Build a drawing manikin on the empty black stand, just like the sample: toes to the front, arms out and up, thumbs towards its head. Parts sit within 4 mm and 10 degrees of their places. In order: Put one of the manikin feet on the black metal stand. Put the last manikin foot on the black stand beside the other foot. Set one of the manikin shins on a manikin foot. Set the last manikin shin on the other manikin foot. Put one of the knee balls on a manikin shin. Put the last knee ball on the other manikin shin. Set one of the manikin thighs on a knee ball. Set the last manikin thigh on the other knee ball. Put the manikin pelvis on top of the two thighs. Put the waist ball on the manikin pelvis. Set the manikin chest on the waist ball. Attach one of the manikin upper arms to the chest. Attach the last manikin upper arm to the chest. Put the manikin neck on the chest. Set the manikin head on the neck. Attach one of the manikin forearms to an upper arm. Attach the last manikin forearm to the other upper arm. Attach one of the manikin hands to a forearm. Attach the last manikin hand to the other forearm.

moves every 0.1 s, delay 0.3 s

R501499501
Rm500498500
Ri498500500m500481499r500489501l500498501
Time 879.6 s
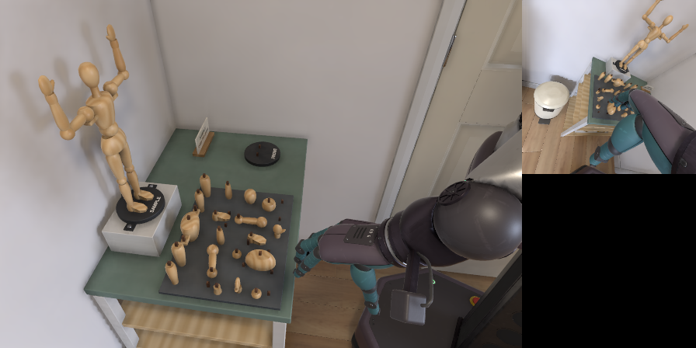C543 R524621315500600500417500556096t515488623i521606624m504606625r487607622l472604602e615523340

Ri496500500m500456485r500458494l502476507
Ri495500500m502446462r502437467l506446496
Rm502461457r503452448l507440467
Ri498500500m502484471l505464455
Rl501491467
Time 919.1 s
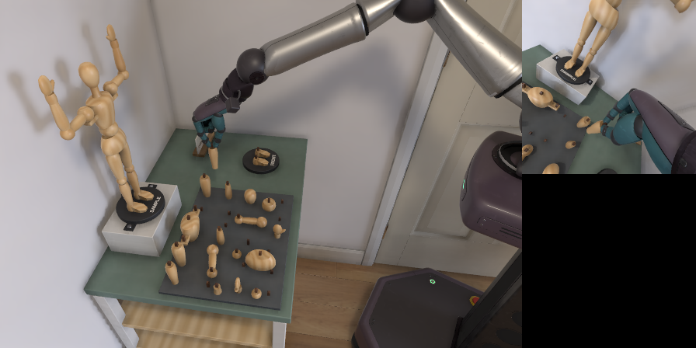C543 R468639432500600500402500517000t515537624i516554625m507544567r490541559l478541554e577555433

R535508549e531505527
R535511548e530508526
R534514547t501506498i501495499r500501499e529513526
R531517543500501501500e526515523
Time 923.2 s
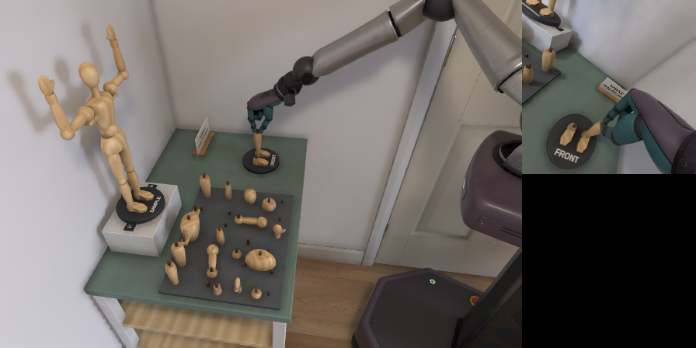C543 R496660473489599502403489520000t515537624i516556627m507544567r490542559l478541554e603563458

Rt500499500i499505498m500500506
Ri500501500m500499503r500499503l501499503
Ri500499500m499500502r500500502l501500502
Rr500500502
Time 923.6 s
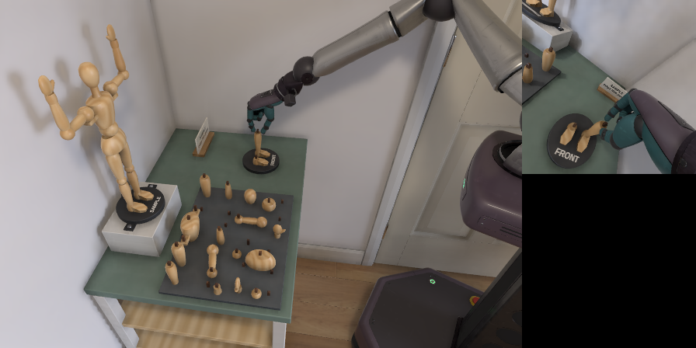C543 R496660473489599502403489520009t515530624i515563626m507544570r490541562l478540556e603563458

Ri500499500l500500501
Ri500499500m500500501
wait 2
R500495500
R500491500
R501486500
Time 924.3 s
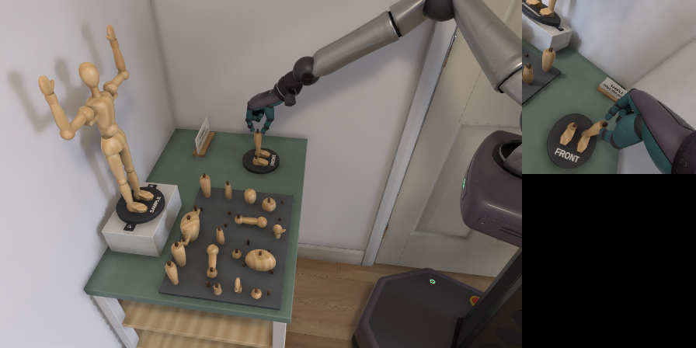C543 R496660473489599502403489520008t515530624i515563626m506543574r490541566l479539559e603563458

R501482498
R497477490
R492474480
R485474465500500499500
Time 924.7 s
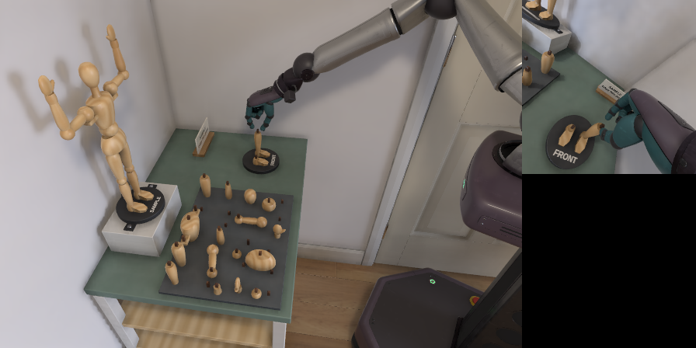C543 R496656473489599502403489520008t515530624i515563626m506543574r490541566l479539559e604562458

R481479454499500498500e478476474
R478484447499499498500
R477488445
R477491444500499499500
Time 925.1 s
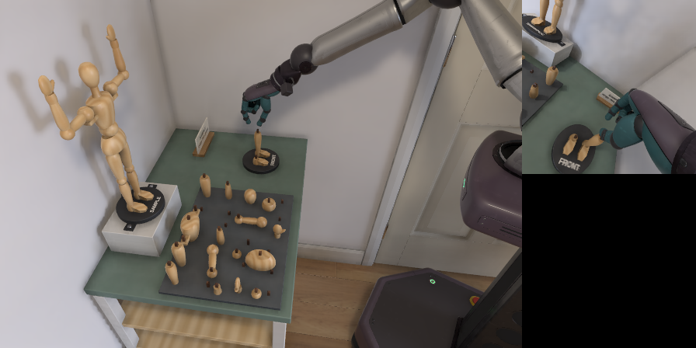C543 R492648465490599502403489520008t515530624i515563626m506543574r490541566l479539560e602554453

R476493443500499498500
R477495443
R476496444e471495464
R477497444500500499500
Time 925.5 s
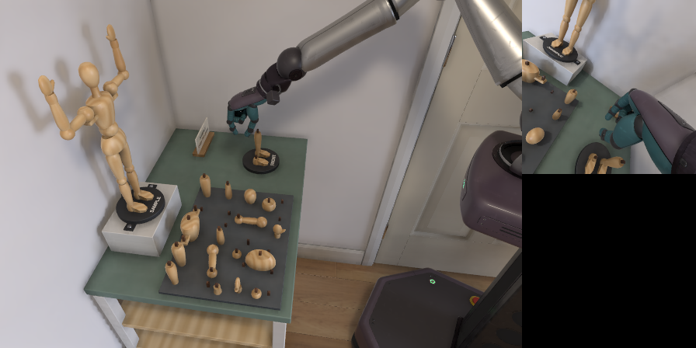C543 R484644445492600501402492519008t515530624i515563626m506543574r490541566l479539560e591547441

R476498444500500498500
R477499444500499498500
R477501444
R477502444500499499500
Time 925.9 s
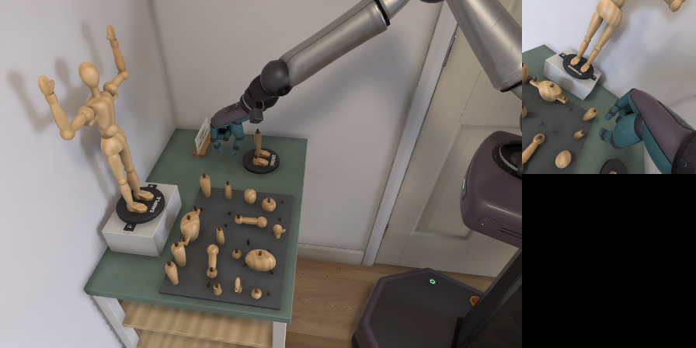C543 R475643425494600501402494519008t515530624i515563626m506543574r490541566l479539559e581544428

R477503444
R476504444500499499500e476518472
R477505445500500499500
R477507445500500498500
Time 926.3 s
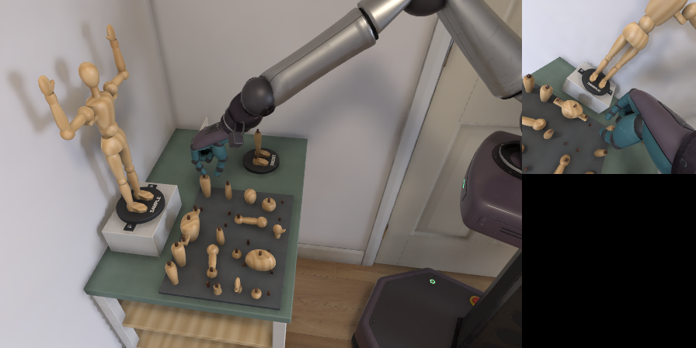C543 R466644404496600501402496518008t515530624i515563626m506543574r490541566l479539560e572545415

R477508444
R477511445499499499500
R478513447499499499500
R480517452
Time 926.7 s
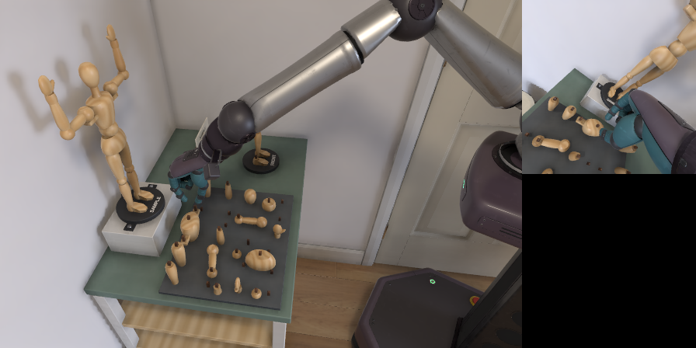C543 R457646384498600501402498517008t515530624i515563626m506543574r490541566l479539560e563552404

R484520458500499499500
R489520471
R494518483
R498511493
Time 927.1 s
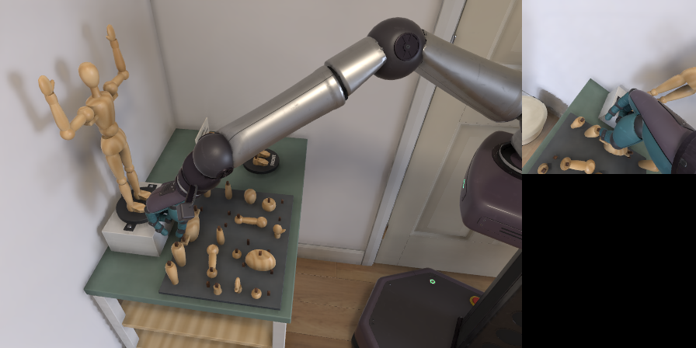C543 R449652365500600500401500516008t515530624i515563626m506543574r490541566l479539560e555564392

hold
hold
hold
hold
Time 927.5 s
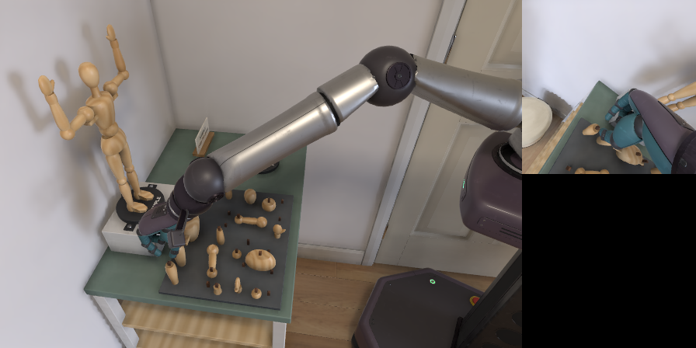C543 R446658358501600500401501516008t515530624i515563626m506543574r490541566l479539560e552573385

hold
hold
R501498501
hold
hold
R502499501
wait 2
R502505500
R502511500
R502516500e497513500
R501516501e497514500
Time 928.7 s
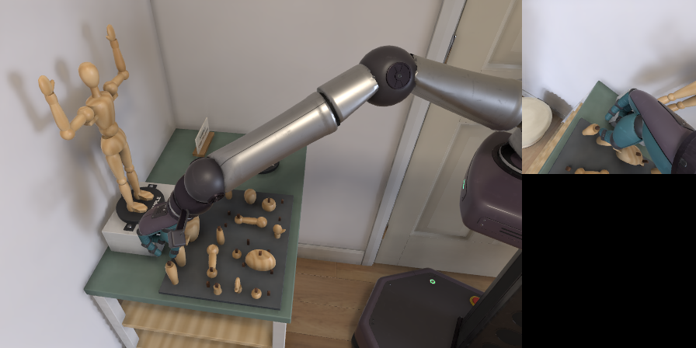C543 R446658359500600500401500516008t515530624i515563626m506543574r490541566l479539560e552573385

R502514501e497512500
R502510500
hold
hold
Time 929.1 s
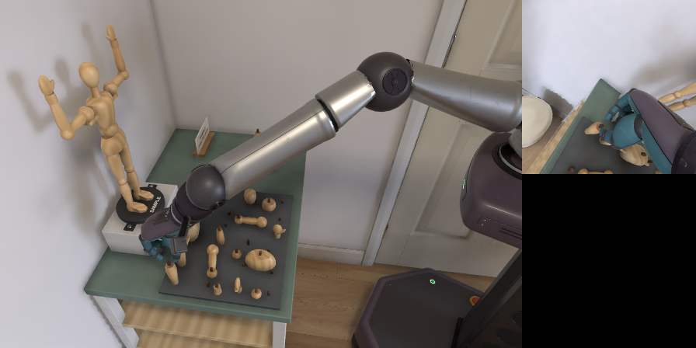C543 R446663359501600500401501516008t515530624i515563626m506543574r490541566l479539560e551576385

hold
Rt500505500i501494500
hold
R501499500t500505500i500494500
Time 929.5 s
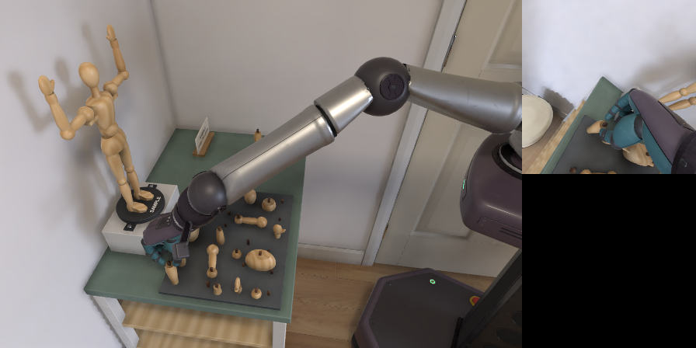C543 R447666359500600500401500516008t515530624i515563626m506543574r490541566l479539560e551577385

Rt500505500i500494500
Rt500505500i501494500
Rt500501500
Rt500505498i501494497m500500499r500500499l500500499
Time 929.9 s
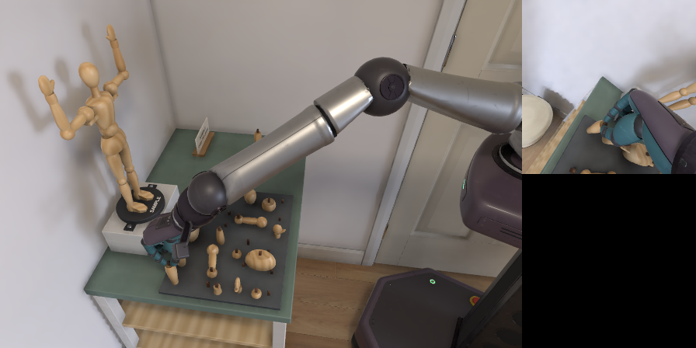C543 R446666359500600500401500516000t515536625i516557626m506543574r490541566l479539560e551577385

Rt501506497i501493497m500500497r500500497l501500497
Rt501510497i501493497
Rt501509498i501493498m500500497r500500497l501500497
R501497501t501508498m500500497r500500497
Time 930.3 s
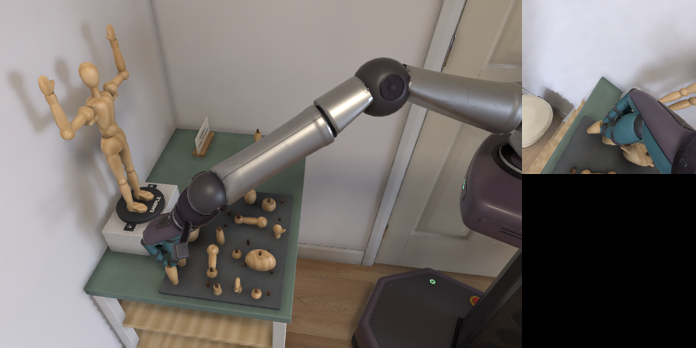C543 R446666359500600500401500516000t515536625i516554626m506543574r490541565l479539559e551578385

R501494501i501491498m500500497l500501498
R502490501
R502485500m500501498r499501498l500501499
R502481500
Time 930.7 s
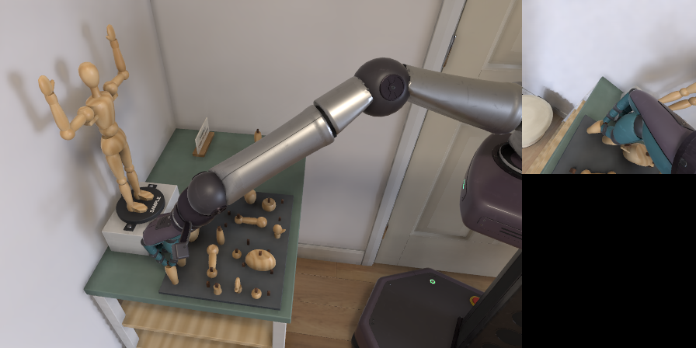C543 R446665359500600500401500516000t515538624i516555626m506543569r490540561l479539555e551578385

R501477500
R502476500
R502483500
hold
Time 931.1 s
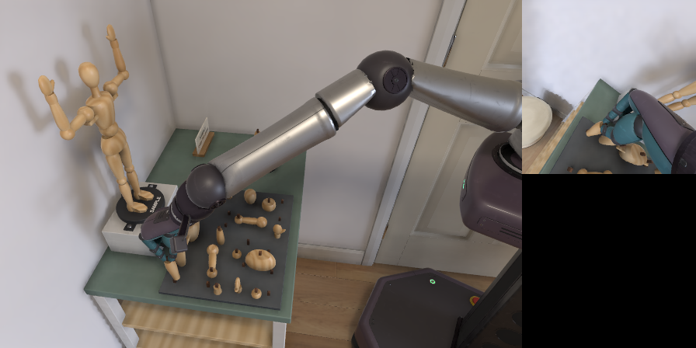C543 R446660359500600500401500516000t515537625i516553626m506544567r490541559l479540554e551575385

hold
hold
R503489502
R507479506
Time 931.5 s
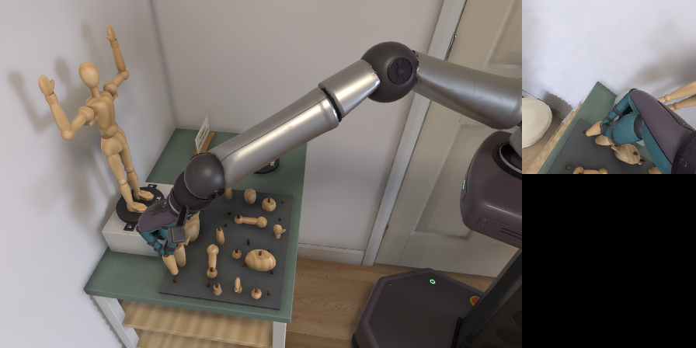C543 R446655359500600500401500516000t515537625i516553626m506544567r490541559l479540554e552571386

R514470515500501501500
R523468524
R530470535500501501500e523456529
R535474541500501501500e526457532
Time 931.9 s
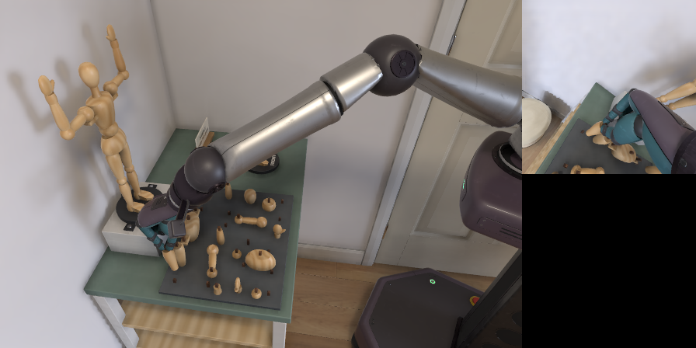C543 R448651360500600500401500516000t515537625i516553626m506544567r490541559l479540554e553569387

R536480546
R536484548500500501500
R534488550
R533491551500501501500
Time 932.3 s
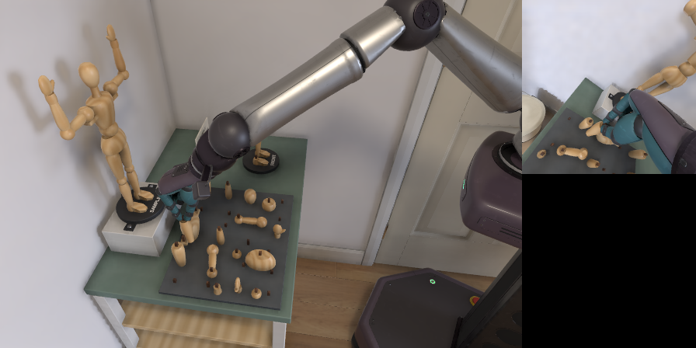C543 R458641373498600500402498517000t515537625i516553626m506544567r490541559l479540554e561553396

R532494552
R531496553500501501500
R529497555e525489531
R528499556500501501500e525494533
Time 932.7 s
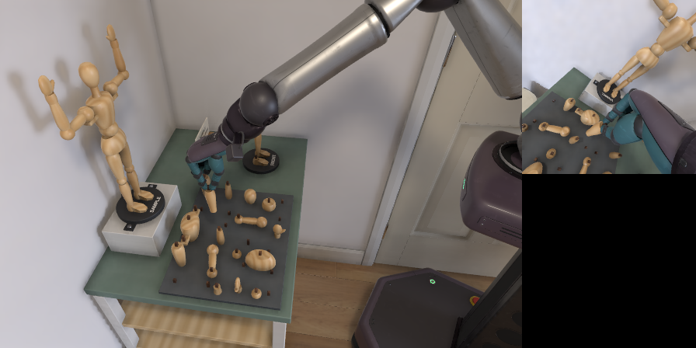C543 R470637391497600500402497518000t515537625i516553626m506544567r490541559l479540554e571541406

R526501556e524497534
R525502556500501501500e523500533
R523503557
R522505557
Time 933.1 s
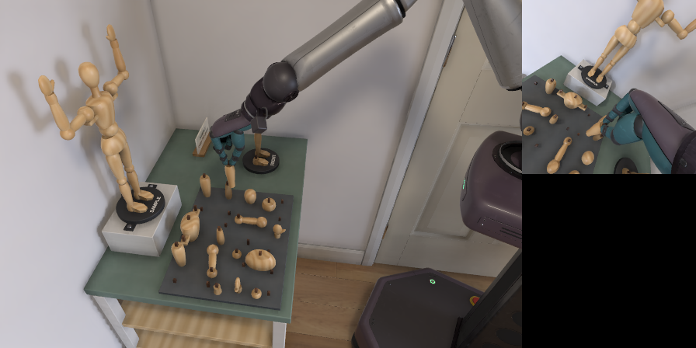C543 R480637411496600500402496519000t515537625i516553626m506544567r490541559l479540554e581535416

R520507557500501501500
R518509558
R516512558500501502500
R514515557
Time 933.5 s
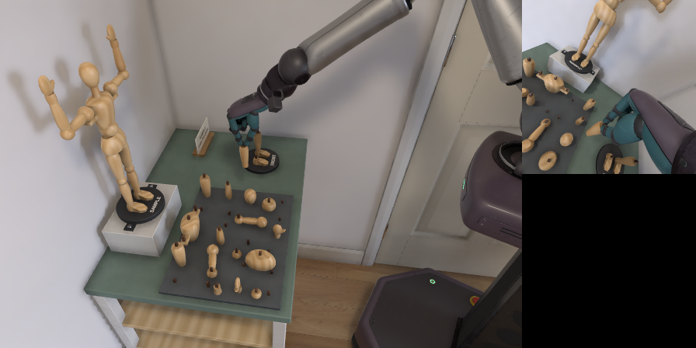C543 R488638431495600500402495520000t515537625i516553626m506544567r490541559l479540554e589536428

R511519552
R508521544500501501500e514533534
R506521531e507527524
R504518518e502519514
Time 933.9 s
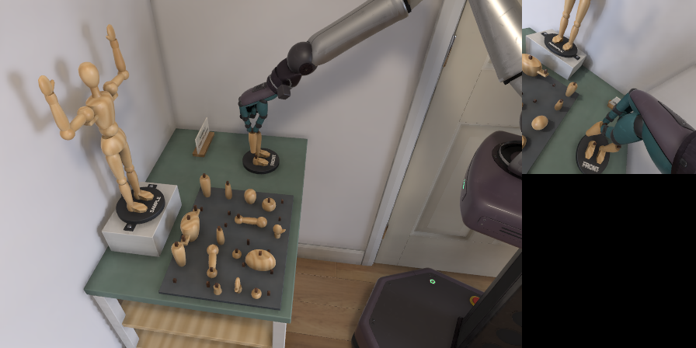C543 R493643452493600500402493521000t515537625i516553626m506544567r490541559l479540554e597543442

R502511507500500501500e499510506
R501505502t502508498i501493498m500500499l500500499e498505502
hold
hold
